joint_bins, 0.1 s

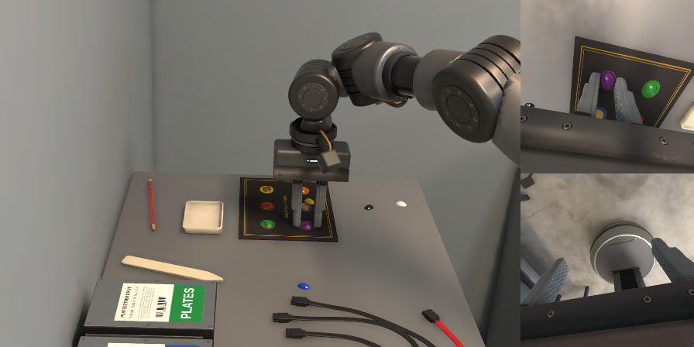R joints 143 -11 -130 98 -32 45 -156, 456 34 64, 0 0 -100, 0 -100 0, 110. L joints -49 134 -9 49 -48 62 101, 468 749 16, 0 0 -100, -15 99 0, 21. Torso joints 527. Camera -678 673 629, 90 12 -43, 15 -99 4

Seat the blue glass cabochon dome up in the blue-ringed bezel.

128 128 128 128 128 128 128 255 128 129 127 127 128 130 128 48 128
